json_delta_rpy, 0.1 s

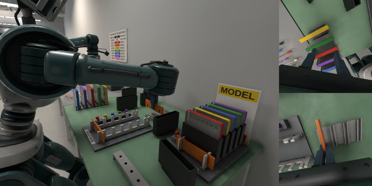R 512 -102 75, 1 0 -100, 100 1 1, 5. L 310 262 212, 0 0 -100, -64 -77 1, 50. Base. Camera 54 -651 358, 53 80 -28, 84 -55 1

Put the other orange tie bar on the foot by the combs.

{"right": {"position": {"x": -20.6, "y": -3.4, "z": 7.2}, "rotation": {"roll": 0.0, "pitch": -0.1, "yaw": 0.2}, "grip": 0.00}}
